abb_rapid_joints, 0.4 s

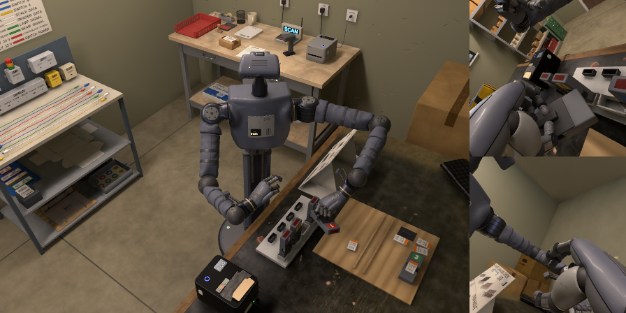R joints 44 8 -27 75 131 -93 -58, 445 24 1180, -58 71 -39, -11 41 90, 47, tips 15 16 125, 24 78 126, 6 78 126, -10 40 66, -21 39 60. L joints 89 66 -101 102 122 -38 -62, 533 225 1050, 24 -13 -96, -23 95 -19, 3, tips 18 -33 107, 19 -58 109, 7 -45 63, -10 -43 57, -22 -42 51. Torso joints 790. Base. Camera 1597 -163 2362, -75 2 -66, 6 100 -4
T_ROB_R: MoveAbsJ [43.7,8.4,-26.6,74.7,131.0,-92.8,-58.1], vmax, fine, tool0;
T_ROB_R: g_MoveTo 46.6;
T_ROB_R: Set_thumb [15.3,16.0,124.6];
T_ROB_R: Set_index [23.5,77.6,125.8];
T_ROB_R: Set_middle [6.5,77.6,125.7];
T_ROB_R: Set_ring [-9.8,40.2,66.2];
T_ROB_R: Set_little [-21.0,38.7,59.8];
T_ROB_L: MoveAbsJ [88.9,66.2,-100.8,102.3,121.6,-38.3,-62.4], vmax, fine, tool0;
T_ROB_L: g_MoveTo 3.1;
T_ROB_L: Set_thumb [17.9,-33.3,106.7];
T_ROB_L: Set_index [18.6,-57.6,108.7];
T_ROB_L: Set_middle [6.7,-45.2,63.2];
T_ROB_L: Set_ring [-9.8,-42.6,56.8];
T_ROB_L: Set_little [-22.2,-41.9,51.4];
Set_torso [789.7];
Set_base [0.0,0.0,0.0];

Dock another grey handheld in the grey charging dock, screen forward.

T_ROB_R: MoveAbsJ [43.6,8.4,-26.6,74.8,131.0,-92.8,-58.2], vmax, fine, tool0;
T_ROB_R: g_MoveTo 46.7;
T_ROB_R: Set_thumb [15.6,15.8,124.6];
T_ROB_R: Set_index [23.5,77.8,125.9];
T_ROB_R: Set_ring [-9.8,40.2,65.7];
T_ROB_R: Set_little [-20.8,38.7,59.8];
T_ROB_L: MoveAbsJ [88.4,68.2,-93.6,108.7,132.0,-48.1,-89.2], vmax, fine, tool0;
T_ROB_L: g_MoveTo 0.2;
T_ROB_L: Set_thumb [19.2,-49.4,97.4];
T_ROB_L: Set_index [21.7,-42.0,98.0];
T_ROB_L: Set_middle [6.7,-44.7,63.3];
T_ROB_L: Set_ring [-9.9,-42.7,57.0];
T_ROB_L: Set_little [-21.9,-42.0,51.4];
